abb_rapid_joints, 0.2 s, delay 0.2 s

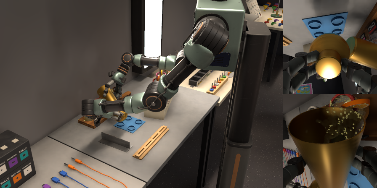R joints 14 8 77 46 -71 109, 576 -166 139, 35 57 -75, -33 -67 -66, 63, tips 0 -41 145, 12 40 146, -12 40 146. L joints 29 -6 46 48 -93 147, 492 -6 141, -26 -78 -56, 88 -43 19, 30, tips 0 23 145, 12 -24 147, -12 -23 147. Torso joints 943. Base. Camera 102 1249 970, 18 -86 -48, -98 -20 0
T_ROB_R: MoveAbsJ [13.8,8.3,76.6,45.7,-70.9,109.0], vmax, fine, tool0;
T_ROB_R: g_MoveTo 63.4;
T_ROB_R: Set_thumb [0.0,-40.7,145.1];
T_ROB_R: Set_index [11.5,40.1,146.5];
T_ROB_R: Set_middle [-11.5,39.6,146.2];
T_ROB_L: MoveAbsJ [29.4,-6.1,46.4,48.0,-93.4,147.4], vmax, fine, tool0;
T_ROB_L: g_MoveTo 29.7;
T_ROB_L: Set_thumb [0.0,23.5,144.7];
T_ROB_L: Set_index [11.5,-23.6,146.6];
T_ROB_L: Set_middle [-11.5,-23.0,146.7];
Set_torso [943.1];
Set_base [0.0,0.0,0.0];

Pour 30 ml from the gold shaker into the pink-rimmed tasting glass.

T_ROB_R: MoveAbsJ [11.1,13.7,78.3,51.3,-69.0,113.2], vmax, fine, tool0;
T_ROB_R: g_MoveTo 48.4;
T_ROB_R: Set_thumb [0.0,3.7,128.3];
T_ROB_R: Set_index [11.5,1.1,134.6];
T_ROB_R: Set_middle [-11.5,2.6,136.1];
T_ROB_L: MoveAbsJ [29.8,-8.0,45.4,46.6,-92.8,147.3], vmax, fine, tool0;
T_ROB_L: g_MoveTo 14.7;
T_ROB_L: Set_thumb [0.0,-15.9,122.7];
T_ROB_L: Set_index [11.5,9.2,131.6];
T_ROB_L: Set_middle [-11.5,10.5,131.6];
Set_base [-0.1,0.2,0.0];
